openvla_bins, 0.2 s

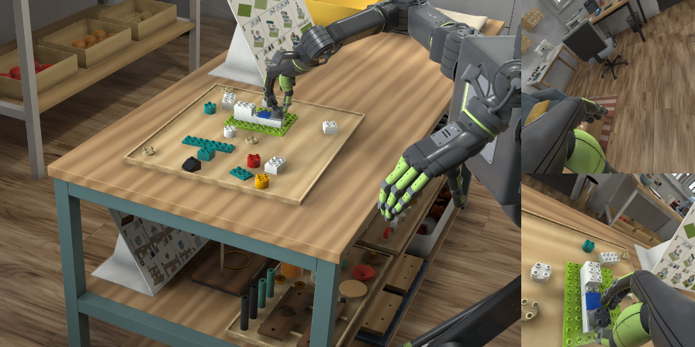R 44 -173 2043, -7 88 48, -61 -42 68, 31, tips 14 23 124, 24 69 126, 6 70 125, -10 43 56, -22 42 51. L 241 44 1215, -4 87 49, 98 -5 19, 96, tips 15 12 123, 21 -106 124, 4 -106 125, -13 -107 122, -28 -104 102. Base. Camera 912, 4 -87 -49

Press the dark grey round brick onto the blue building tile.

128 119 122 128 128 128 112 129 125 128 128 131 128 128 130 128 128 127 131 129 126 131 128 128 128 128 128 128 255 128 128 128 128 128 128 128 128 128 128 128 128 128 128 128 128 128 128
